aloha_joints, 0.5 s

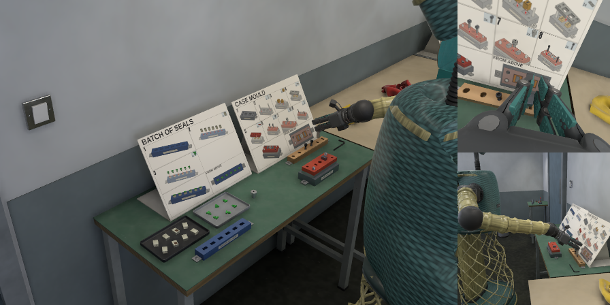R joints 80 58 78 109 23 33 70, 857 -233 119, 79 29 -54, 35 -94 0, 12. Torso joints 703. Base. Camera -655 904 1058, 78 -37 -50, -43 -90 0
[1.403, 1.010, 1.368, 1.895, 0.399, 0.582, 1.214, 0.11, 0.703, 0.000, 0.000, 0.000]

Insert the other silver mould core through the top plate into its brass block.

[1.396, 1.031, 1.417, 2.134, 0.362, 0.799, 1.279, 0.00, 0.703, 0.000, 0.000, 0.000]
